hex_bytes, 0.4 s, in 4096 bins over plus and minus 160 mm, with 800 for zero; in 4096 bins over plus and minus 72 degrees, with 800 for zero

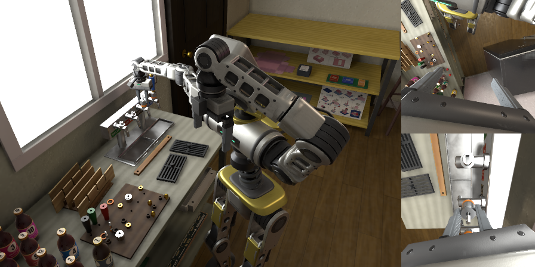R -323 888 1520, 0 100 0, -97 0 23, 32. L 20 481 651, 0 100 0, 57 0 -82, 110. Base. Camera 1124, -1 59 81, 100 1 0

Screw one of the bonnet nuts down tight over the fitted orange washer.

7FF8008047FC80BD41FF9800800800800800800000800800800
